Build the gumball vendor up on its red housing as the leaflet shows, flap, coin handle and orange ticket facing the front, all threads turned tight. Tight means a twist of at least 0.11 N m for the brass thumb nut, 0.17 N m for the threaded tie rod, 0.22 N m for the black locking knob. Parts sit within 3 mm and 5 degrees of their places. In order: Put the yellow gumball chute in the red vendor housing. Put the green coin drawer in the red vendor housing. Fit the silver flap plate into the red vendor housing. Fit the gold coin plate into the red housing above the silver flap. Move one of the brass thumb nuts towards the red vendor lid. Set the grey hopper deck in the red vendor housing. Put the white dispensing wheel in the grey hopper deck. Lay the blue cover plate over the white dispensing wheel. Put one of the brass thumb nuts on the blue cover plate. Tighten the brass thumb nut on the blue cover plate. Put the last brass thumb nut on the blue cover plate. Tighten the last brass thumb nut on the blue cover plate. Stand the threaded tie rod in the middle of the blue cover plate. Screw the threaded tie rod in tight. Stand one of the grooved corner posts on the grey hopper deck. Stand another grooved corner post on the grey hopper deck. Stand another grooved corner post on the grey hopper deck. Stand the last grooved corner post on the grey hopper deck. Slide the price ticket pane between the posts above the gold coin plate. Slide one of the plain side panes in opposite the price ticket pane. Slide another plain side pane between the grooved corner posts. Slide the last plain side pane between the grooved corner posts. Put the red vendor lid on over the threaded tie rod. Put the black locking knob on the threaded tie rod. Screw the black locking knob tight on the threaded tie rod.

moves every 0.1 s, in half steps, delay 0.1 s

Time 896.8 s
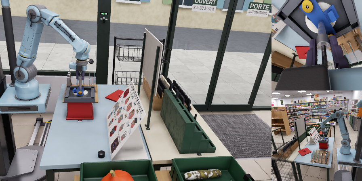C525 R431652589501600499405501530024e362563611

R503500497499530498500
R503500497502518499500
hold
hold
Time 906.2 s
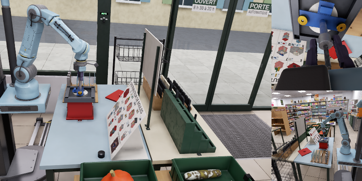C525 R430652587501600499433502575031e362563612

R508500512500398500500e497500487
R505500512497400500500
R505500512497418500500
R501500507500442500500
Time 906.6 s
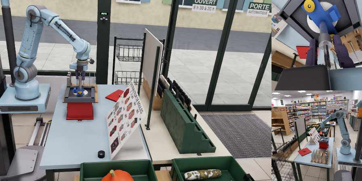C525 R432652589502600498401502513031e362563610

R497500503500468500500
R494500502500490500469
hold
hold
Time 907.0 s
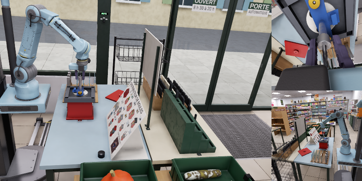C525 R431652590502600499400502499027e361563610

hold
hold
hold
R503500497500522500500
R502500496500544500500
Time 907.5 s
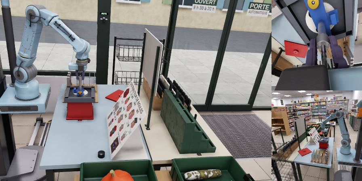C525 R431652590501600499400501501024e361563610

R502500496500548500500
R502500496502544499500
R500500494502538499500
R502500496502530499500
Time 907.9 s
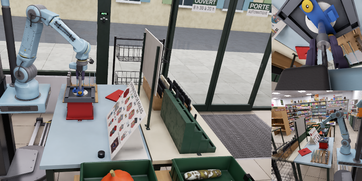C525 R431652589501600499406501533024e361563610

R502500499500518500500
hold
hold
R502500499500516497500
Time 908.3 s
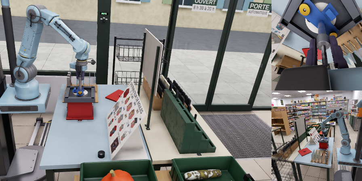C525 R430652588500600499410501543024e362563611

R500500497500528497500
R500500497500520500500
R502500499500508500500
R502500499
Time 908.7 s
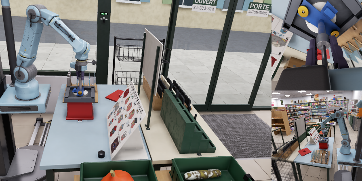C525 R430652588501600499416501554024e362563611

hold
R502500499499504498500
R502500499499516498500
R500502497500526500500
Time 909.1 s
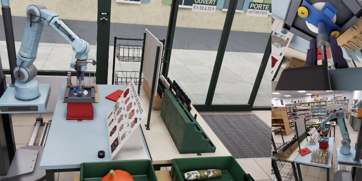C525 R430652588501600499419501558024e361563611

R500502497502520499500
hold
hold
R500500497499514498500
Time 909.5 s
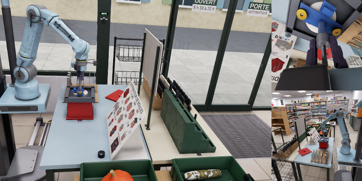C525 R430652588501600499424501565024e361563611

R499500496499526498500
R500500497499520498500
hold
hold
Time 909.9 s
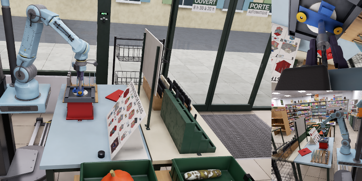C525 R430652587501600499432502573024e361563611

R502500499500516500500
R500502497500528500500
R500502497500522500500
hold
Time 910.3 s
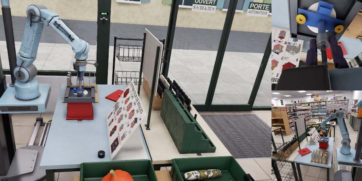C525 R430652587501600499442501582024e362563612

hold
R500500497499516498500
R499500496499528498500
R499500496499520498500
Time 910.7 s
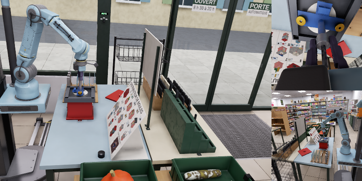C525 R429652587501600499449501586024e361563612

hold
hold
R500500497500516500500
R500500497500528500500
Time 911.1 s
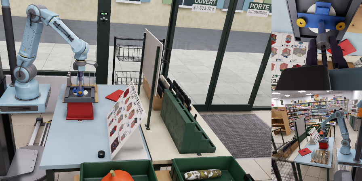C525 R429652587501600499457501590024e361562612

R500500497500522500500
hold
hold
R502500496499502498510
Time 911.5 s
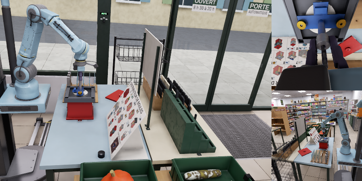C525 R429652587500600499466501594024e361562612

R503500492499498498507
R505502496500478500500
R505502503500456500500
R508500506498428501500
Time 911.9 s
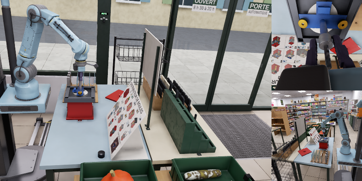C525 R430653586501600499451501587031e362563612

R509498508498406501500
R509500511500400500500
R506500513500402500500
R502500511500416500500
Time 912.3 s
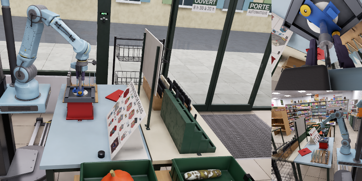C525 R432652588501600499405501532031e362563611

R501500507500442500500
R498500504500470500500
R495500504500490500469
R496500501
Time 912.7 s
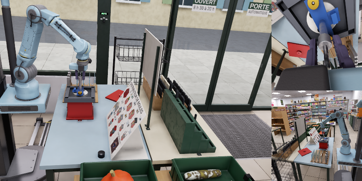C525 R431652590501600499400501505030e361563610

hold
hold
hold
hold
R503500497499516498500
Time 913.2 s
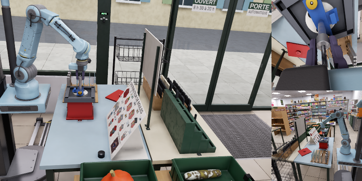C525 R431652590501600499400501505024e361563610

R502500496499532498500
R502500496500534500500
R502500496500530500500
R503500497502518499500
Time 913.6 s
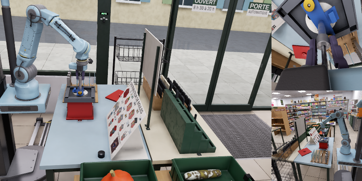C525 R431652589500600498403501524024e362563611

hold
R503500500
R503500500499502498500
hold
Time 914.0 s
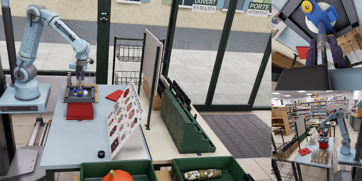C525 R431652589501600499404501528024e362563611

hold
R502500499502516499500
R503500497502528499500
R502500499500522497500
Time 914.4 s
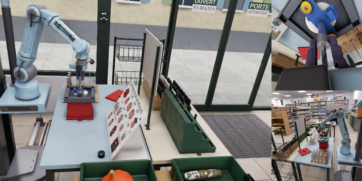C525 R430652589501600499407501538024e362563611

hold
hold
R503500497500514500500
R502500496500528500500e500500494
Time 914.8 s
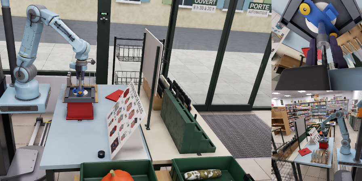C525 R430652588501600499410501544024e362563611

R503500497500522500500
R502500499
hold
hold
R503500497500516497500
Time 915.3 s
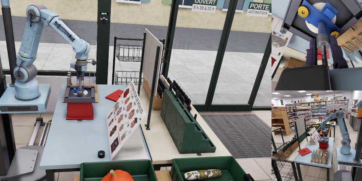C525 R430652588500600499415501552024e362563610

R502500496500528497500
R500500497500522497500
hold
R502500499
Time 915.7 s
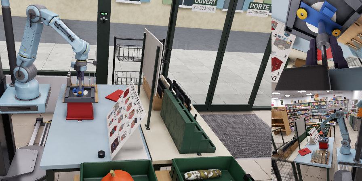C525 R430652588501600499422501563024e361562611

hold
R502500499500502500500
R502500496500514500500
R502500496498526501500
R500500497497520500500
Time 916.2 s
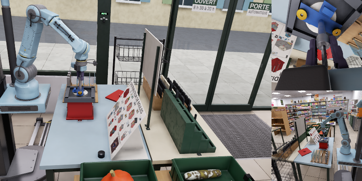C525 R430652588501600499427501568024e362563611

R502500499499508498500
hold
hold
R503498497500516500500
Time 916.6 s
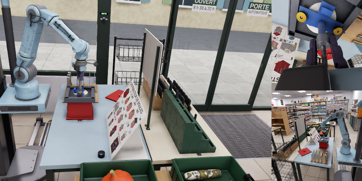C525 R430652588501600499431501572024e361563611

R502498496502528499500
R502498496500522497500
hold
hold
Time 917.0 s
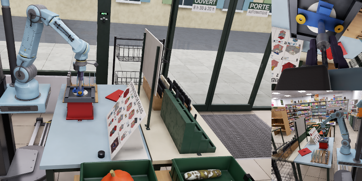C525 R430652587501600499441501581024e361562611

R500500497500516500500
R499500496500528500500
R499500496499522498500
hold
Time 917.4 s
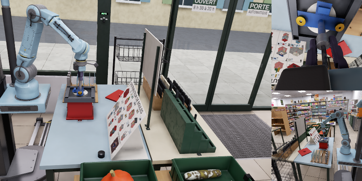C525 R429652587500600499449501586024e361562611

hold
R500500497500516500500
R499500496498528501500
R500500497498522501500
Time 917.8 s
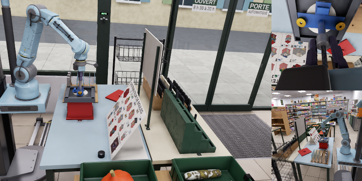C525 R429652587501600499456501590024e361562612

hold
hold
R502500496500502497510
R503500492500498497507
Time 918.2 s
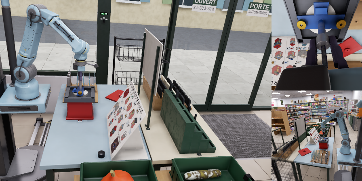C525 R429652587500600499464501593024e361562612

R505500496500480500500
R505500503500456500500
R508500506500428500500
R509500508497406500500
